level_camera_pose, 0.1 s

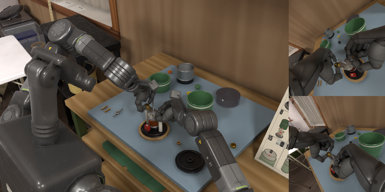R 2 640 768, -77 57 29, 35 -1 94, 0, tips 20 40 105, 19 53 105, 7 43 71, -10 41 63, -22 40 57. L -31 638 810, 0 100 -1, -51 -1 -86, 10, tips 18 -30 105, 18 -66 106, 6 -44 75, -10 -40 67, -21 -39 60. Base. Camera 745, -4 59 81, 100 6 0
R500660442423557529535499594000t500500500i500500500m500500500r500500500l500500500 L492660453500600499449499414010t500500500i500500500m500500500r500500500l500500500 B500500500

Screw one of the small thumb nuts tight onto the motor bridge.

R500662442423557529535500594000t498499501i500501502r500500499 L492660453500600499449499414009t501498499i499502501m500500502r500500502l500500502
